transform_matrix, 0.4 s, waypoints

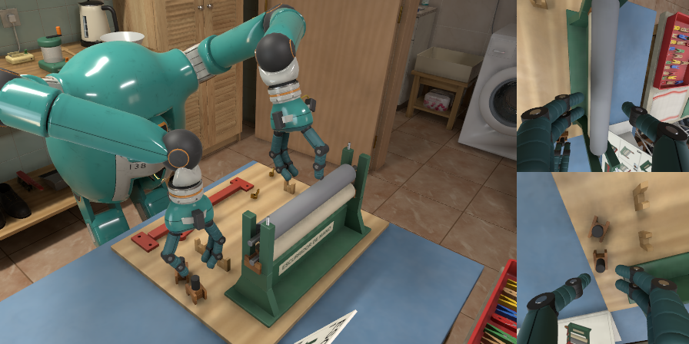R 589 -169 97, 12 -2 -99, 14 99 0, 34, tips 0 -26 145, 12 26 146, -12 25 146. L 641 64 235, 37 3 -93, 92 8 38, 53, tips 0 36 145, 12 -35 147, -12 -35 147. Base. Camera 1087 -497 671, -61 59 -53, 69 73 3
right matrix: -0.983 0.137 0.125 0.589 0.135 0.991 -0.022 -0.169 -0.127 -0.004 -0.992 0.097; gripper: 0.034; thumb: 0.000 -0.026 0.145; index: 0.012 0.026 0.146; middle: -0.012 0.025 0.146
left matrix: -0.089 0.923 0.374 0.641 0.996 0.084 0.030 0.064 -0.004 0.375 -0.927 0.235; gripper: 0.053; thumb: 0.000 0.036 0.145; index: 0.012 -0.035 0.147; middle: -0.012 -0.035 0.147
base: 0.000 0.000 0.000

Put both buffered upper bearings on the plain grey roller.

right matrix: -0.981 0.144 0.129 0.588 0.142 0.990 -0.023 -0.171 -0.131 -0.005 -0.991 0.089; gripper: 0.037; thumb: 0.000 -0.028 0.146; index: 0.012 0.027 0.147; middle: -0.012 0.026 0.147
left matrix: -0.089 0.923 0.375 0.641 0.996 0.084 0.030 0.064 -0.004 0.376 -0.927 0.236; gripper: 0.054
